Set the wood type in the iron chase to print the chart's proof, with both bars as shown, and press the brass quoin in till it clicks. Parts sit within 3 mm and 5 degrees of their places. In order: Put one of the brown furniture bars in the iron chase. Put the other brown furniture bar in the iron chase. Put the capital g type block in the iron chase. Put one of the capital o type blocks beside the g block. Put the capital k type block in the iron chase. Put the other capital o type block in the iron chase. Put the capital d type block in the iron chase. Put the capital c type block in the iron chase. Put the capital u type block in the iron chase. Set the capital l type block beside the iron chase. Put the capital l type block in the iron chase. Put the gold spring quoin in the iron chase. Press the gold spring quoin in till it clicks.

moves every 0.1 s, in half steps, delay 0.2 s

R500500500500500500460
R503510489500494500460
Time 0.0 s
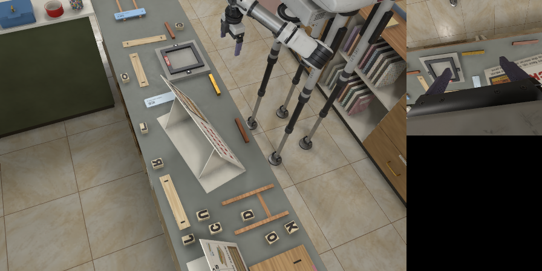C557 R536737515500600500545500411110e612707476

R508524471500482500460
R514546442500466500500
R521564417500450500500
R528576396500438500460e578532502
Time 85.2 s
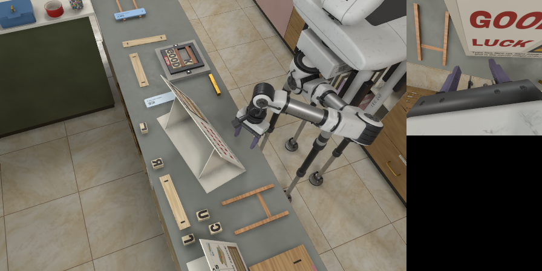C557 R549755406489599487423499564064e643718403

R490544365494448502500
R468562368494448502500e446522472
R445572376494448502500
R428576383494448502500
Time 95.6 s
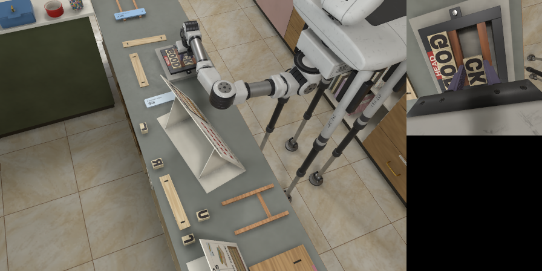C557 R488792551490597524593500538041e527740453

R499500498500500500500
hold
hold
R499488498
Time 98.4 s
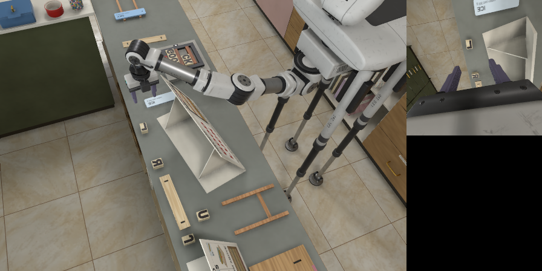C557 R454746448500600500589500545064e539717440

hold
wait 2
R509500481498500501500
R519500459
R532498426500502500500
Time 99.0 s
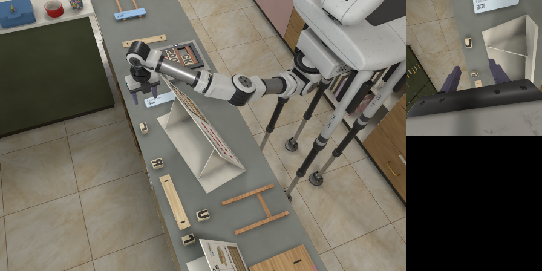C557 R454746447500600500589500545064e539717439

R542500402500504500500
R550500385500504500500
R553500380500504500500
R555500382500504500500
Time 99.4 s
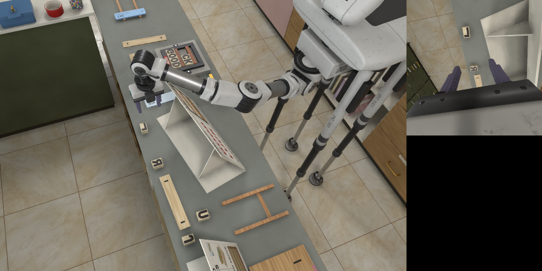C557 R460746434500600500590500544064e546716430

R555504382500506500500
R558514383
R558530383499504498500
R559552383499504498500
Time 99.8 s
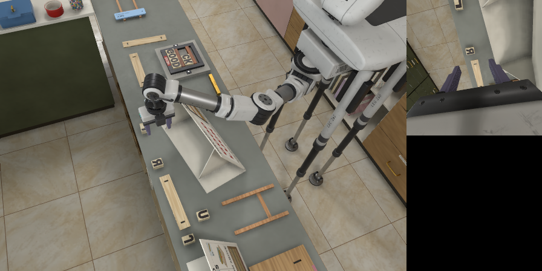C557 R471746410499600500591501541064e556717418

R560568385500504500500
R562578386498504501500
R565580387498504501500
R568580391500504500500
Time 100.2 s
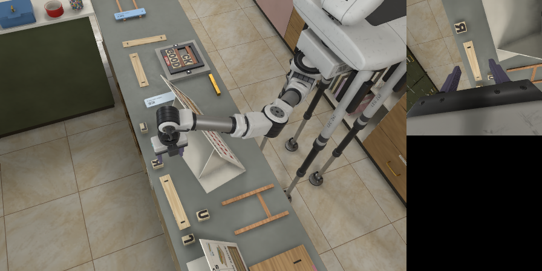C557 R483756386500600500593500538064e567722409

R571580394500504500500
R574580405
R575578422498502501500
R565568450498502501500
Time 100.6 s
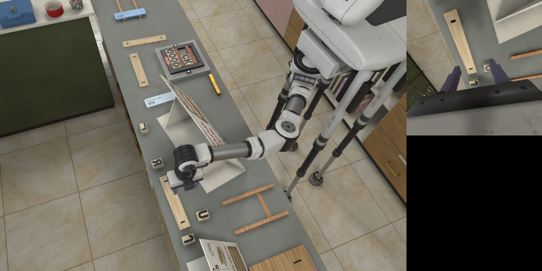C557 R497772364500600500594500535064e578730401

R553558476e552536479
R533540492500502500500
R516524499
hold
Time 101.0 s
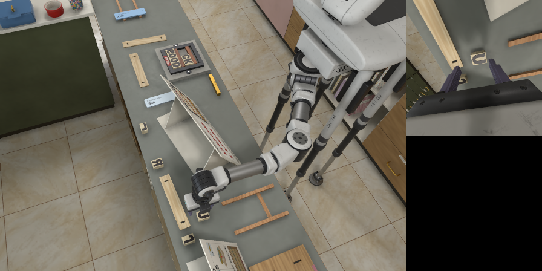C557 R510786353500600499594500534064e590738396

hold
hold
hold
hold
R500512500499500498500
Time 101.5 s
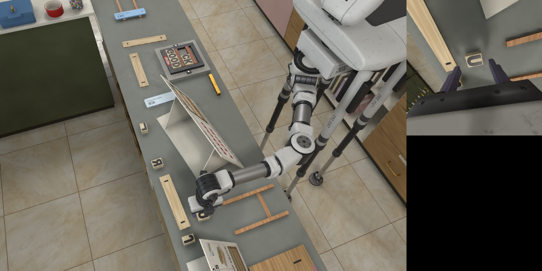C557 R512789353499600500594501533064e592740395

R500526500501500498489
R500534500
R500532500
R500524500
R500516500
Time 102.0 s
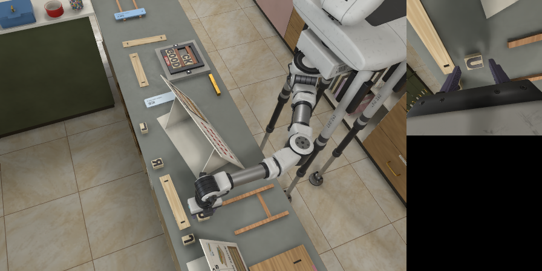C557 R512793353501600500594499533064e592742395

hold
R500502500
hold
hold
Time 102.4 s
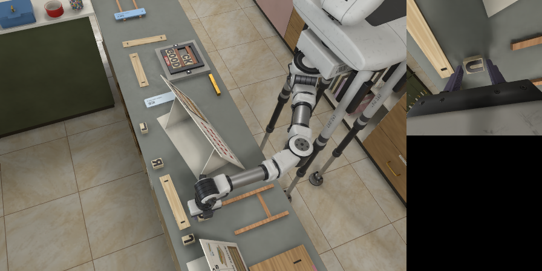C557 R512797353501600500594499533053e592744395

R500500500500498500482
hold
R500500500500500500500
hold
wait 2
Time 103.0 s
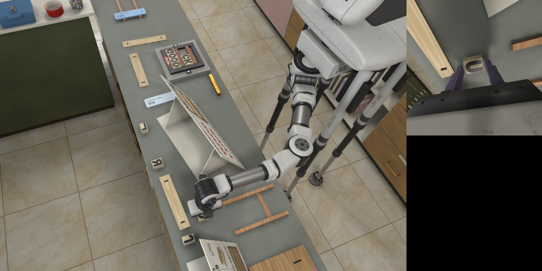C557 R512797353501600500594499534042e592744395

R500488500
R502468499498498501500
R521440492499486502500
R552418479500466500500
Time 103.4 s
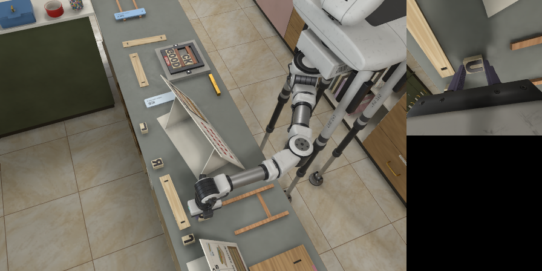C557 R512796353501600500594499534041e592744395

R586404475502446499500
R611400482502430499500
R618398513500420500500
R610398555502416499500e619428515
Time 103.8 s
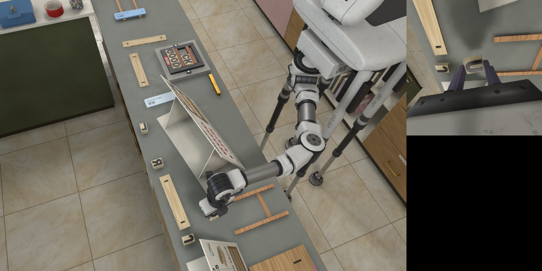C557 R524779349500600500582500558041e599736394

R582402595502416499500e605422525
R552408620504414499500e580424531
R526426632504416499500
R510448635504418499500e538456524
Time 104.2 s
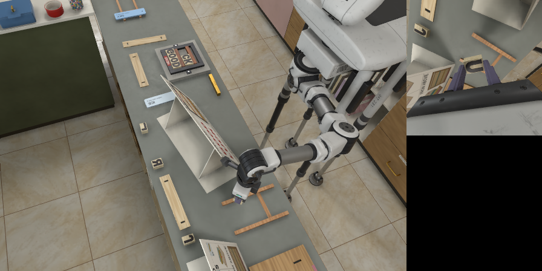C557 R544759361500600499536501593041e623723397

R505472624504426499500e526470519
R501490604502438499500
R501500575502454499500
R501502548502472499500e505498503
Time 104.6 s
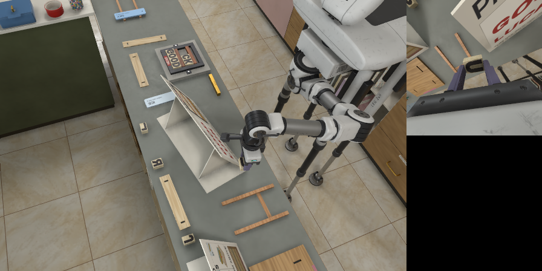C557 R546749386500600499482501598041e632713402

R500500523502486499500e501510496
R498500509
R499500502500498500500
hold
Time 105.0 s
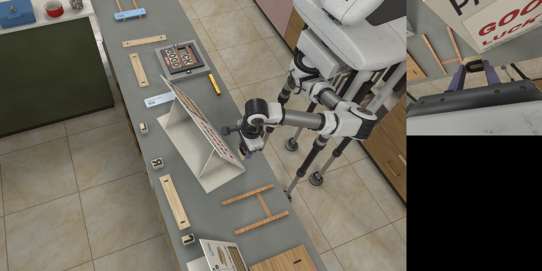C557 R546749394500600500465500594041e634711403

hold
hold
Re497518490
Re494530485
hold
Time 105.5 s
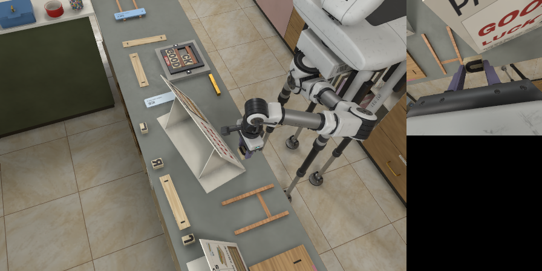C557 R546749395500600500464500593041e634711403

hold
hold
hold
B500497500
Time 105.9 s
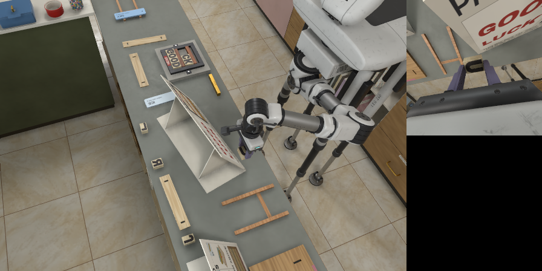C557 R546749395500600500464500593041e633715401

B500494500
B499490500
B499487500
B498483500
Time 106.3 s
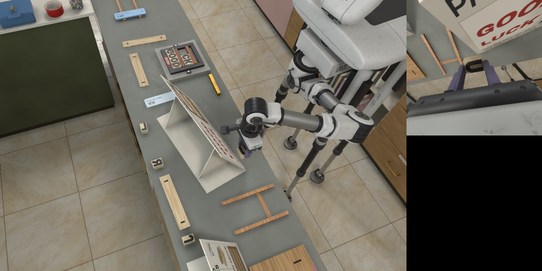C557 R546749396500600500464500593041e632715402

B498480499
B498476499
B498473499
B498469500
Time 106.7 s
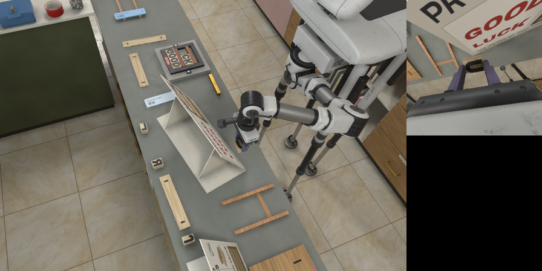C557 R543749402500600500464500593041e630715408

B498467499
B498464499
B497462499
B497460500
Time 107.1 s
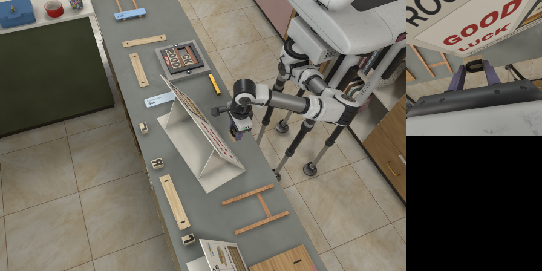C557 R538749415500600500465500594041e625715419

B497458499
B497456499
B496454499
B496453499
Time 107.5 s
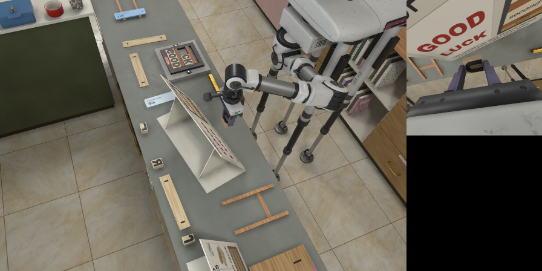C557 R531749430500600500465500594041e619715434

B496452499
B497452499
B497452499
B496452499
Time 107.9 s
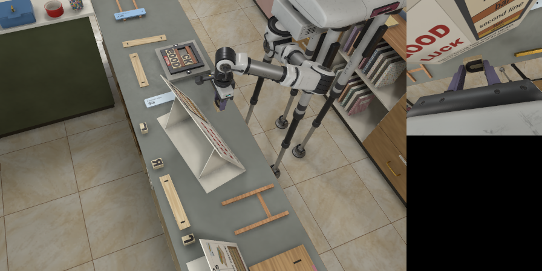C557 R524749449500600500465500594041e612715452

B496452499
B496453499
B497454499
B497455499
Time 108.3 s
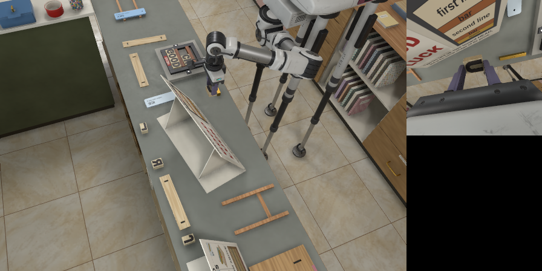C557 R516749467500600500465500594041e604715470

B497456499
B497458499
B497460500
B497463500
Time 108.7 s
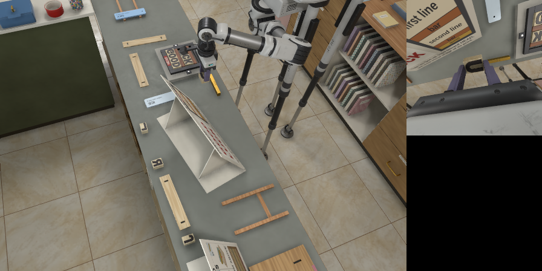C557 R509749484500600500466500594041e597715488

B497465499
B497468499
B498471499
B498474500
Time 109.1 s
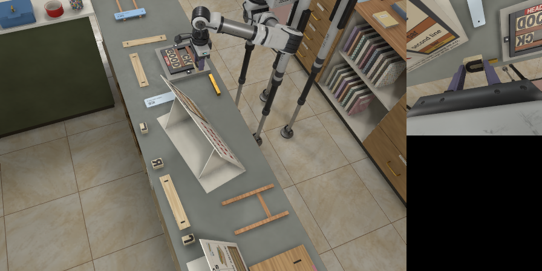C557 R504749498500600500466500594041e591715502

B498477500
B498481500
B499484499
B500488499
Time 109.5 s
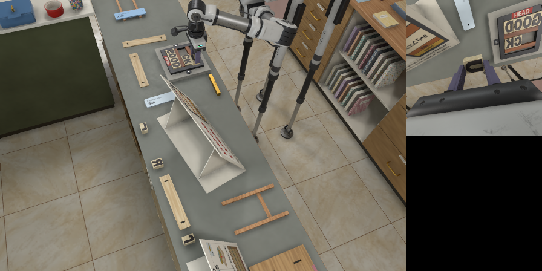C557 R500749508500600500466500594041e587715512

B500492500
B500496500
hold
hold
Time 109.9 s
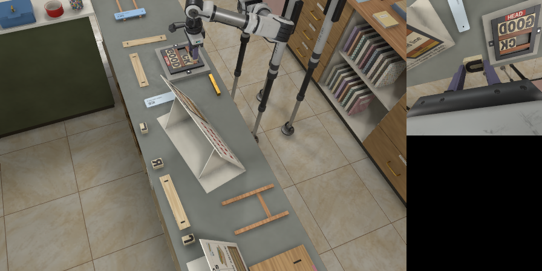C557 R498749512501600500466500594041e585715517

hold
R496512516500486500500
R491526534500468500500
R483544557500444500500
R479558577500426500500
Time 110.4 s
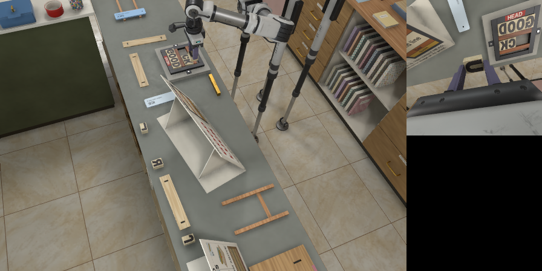C557 R498749513500600500463500593041e585715518

R474566591502412499500e480500495
R474568595502406501500e467516487
R474568595501404502500e457526481
R474568597500406500500e448528480
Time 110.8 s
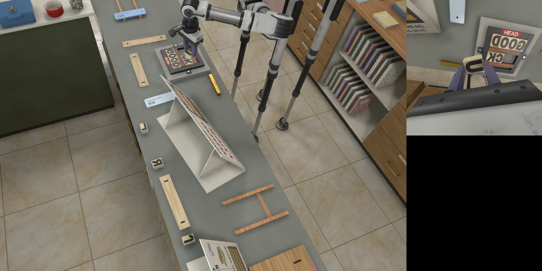C557 R494760528501600500425501566041e583712518

R473568593500410500500e441528482
R475566586502414501500e442508494
R482558572500428500500e450492500
R485546556500442500500e457486504
